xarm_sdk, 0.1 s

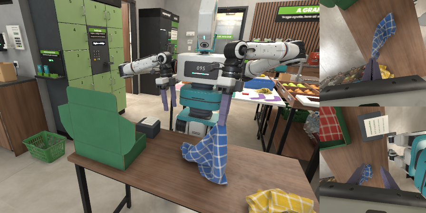R 359 -103 214, 0 17 -99, -95 30 5, 60. L 557 181 272, 18 -1 -98, -95 26 -17, 2. Base. Camera 1186 205 558, -85 -38 -36, -42 91 2
right.set_servo_cartesian([359.1, -102.9, 214.4, 176.9, 9.2, -107.8])
right.set_gripper_position(398)
left.set_servo_cartesian([556.6, 180.5, 271.7, -170.0, 2.0, -105.0])
left.set_gripper_position(13)
base.move(0.0, 0.0, 0.0)

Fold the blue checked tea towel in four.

right.set_servo_cartesian([358.5, -96.4, 213.4, 177.0, 8.2, -108.3])
left.set_servo_cartesian([568.1, 194.1, 253.7, -170.5, 2.9, -107.0])
left.set_gripper_position(24)
base.move(-0.1, 0.0, 0.0)
